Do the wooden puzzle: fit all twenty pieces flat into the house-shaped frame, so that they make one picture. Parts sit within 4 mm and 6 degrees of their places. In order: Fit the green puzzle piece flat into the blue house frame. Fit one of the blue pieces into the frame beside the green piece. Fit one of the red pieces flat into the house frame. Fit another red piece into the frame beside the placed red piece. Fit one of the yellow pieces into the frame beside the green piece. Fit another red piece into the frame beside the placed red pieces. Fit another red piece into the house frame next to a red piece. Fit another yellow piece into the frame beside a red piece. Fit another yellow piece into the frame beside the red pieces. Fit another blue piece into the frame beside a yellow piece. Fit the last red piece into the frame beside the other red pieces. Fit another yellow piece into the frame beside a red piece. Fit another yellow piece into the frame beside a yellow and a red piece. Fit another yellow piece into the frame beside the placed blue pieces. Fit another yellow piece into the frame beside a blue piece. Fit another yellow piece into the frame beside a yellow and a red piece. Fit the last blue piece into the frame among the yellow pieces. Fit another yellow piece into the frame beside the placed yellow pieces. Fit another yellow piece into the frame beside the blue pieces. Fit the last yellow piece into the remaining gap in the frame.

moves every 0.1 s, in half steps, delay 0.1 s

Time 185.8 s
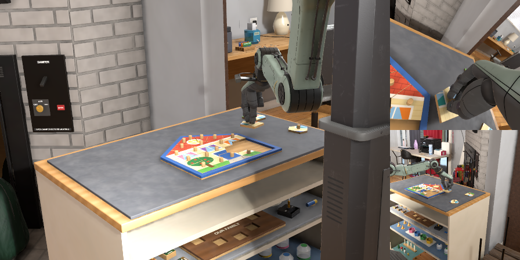C518 R545631690500600501477499597002t520544649i530566650m508565651r487549576e565580576

R492500473498464501500
R492500473498464501500
R490500474500464500500i500499500m500497498
R492500473500464500500
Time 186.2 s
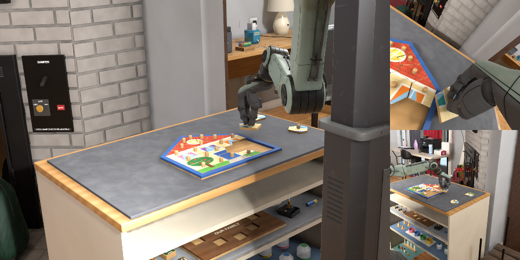C518 R543631684500600501451500587002t520544649i530566650m508565651r487549576e566581574

R493500475498464501500
R490500474498464501500
R492500473498464501500
R492500473498464501500
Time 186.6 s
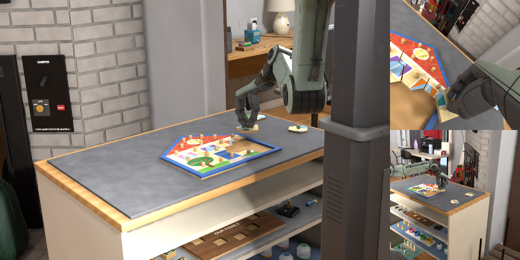C518 R541631677500600501429500570002t520544649i531566650m508565650r487549576e567581574

R491500475500464500500
R490500474500464500500
R492500473498464501500
R492500473497464499500
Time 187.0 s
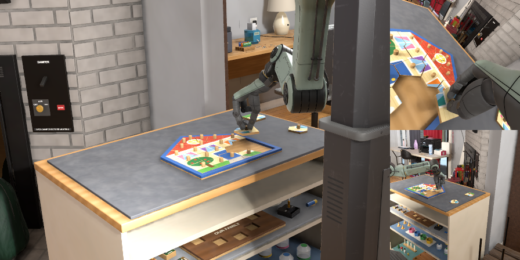C518 R539631672500600501412499548002t520544649i531566650m508565650r487549576e568580575

R493500475497466499500
R492504477498468501500
R494506481500472500500
R495512485500480500500
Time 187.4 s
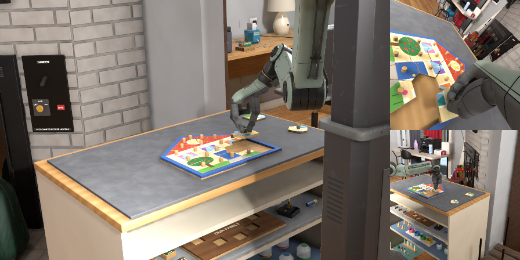C518 R537631666500600500403500523002t520544649i531566650m508565650r487549576e568580578

R497518488498486501500
R497522493498492501500
R499520498
R500512500500498500500
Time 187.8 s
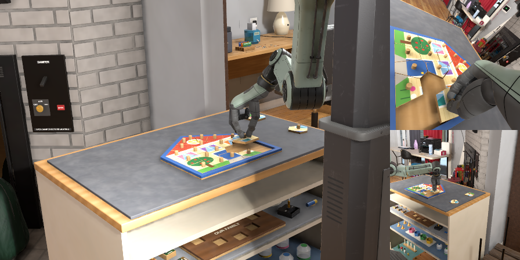C518 R537635664500600500401500514002t520544649i531566650m508565650r487549576e568579579

hold
hold
R500500500500492500500
R500500500500486500500
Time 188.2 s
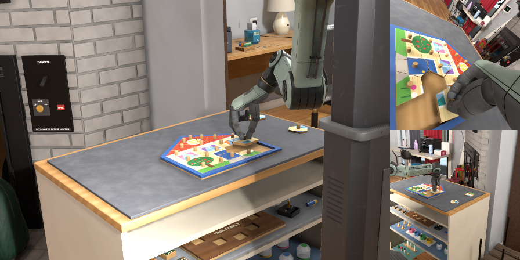C518 R537636664500600500401500513002t520544649i531566650m508565650r487549576e568579579

R498500501500490500500
R498502501
R499506498
R500508500
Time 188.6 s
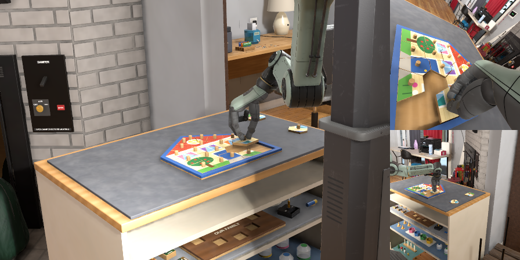C518 R536637664500600500400500506002t520544649i531566650m508565650r487549576e568579581

R501508502
R501506506
R500506504
R501504502
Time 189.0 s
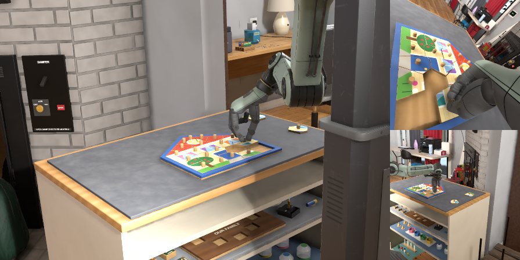C518 R537638665500600500400500507002t520544649i531566650m508565650r487549576e568578582

R500502500
hold
hold
Rt499502499m500499499
Rt500501500i500499500m500499500
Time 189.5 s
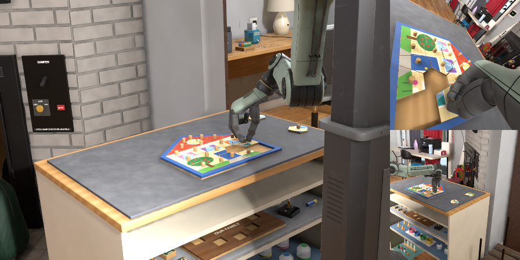C518 R537639665500600500400500507002t520544649i531566650m508565650r487549576e568578582

Rt500499500i500501500m500501500
hold
Rt500499500i500502500m500501500
R500498500t500499500m500502500
Rt500497500i500503500m500504500
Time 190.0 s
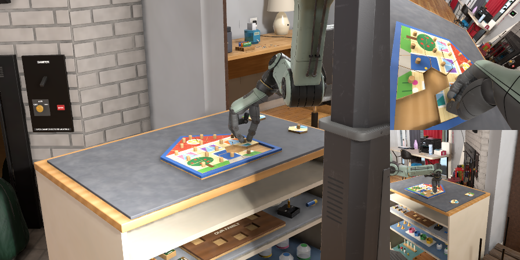C518 R537639665500600500400500507005t520542649i531568650m508566650r487549576e568578582

Rt500495500i500505500m500507500r500500501
Rt499497500r500500503
hold
Rr500500503
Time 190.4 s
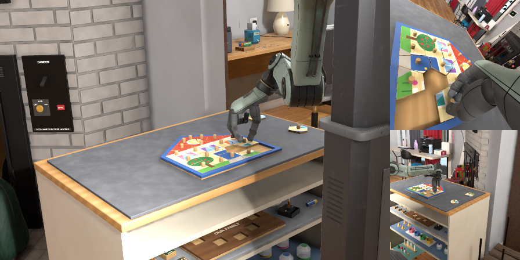C518 R537639665500600500400500507015t520538649i531572650m508572650r487548577e568578582

R500494500
R500488500
R500478500
R501472502m500501500
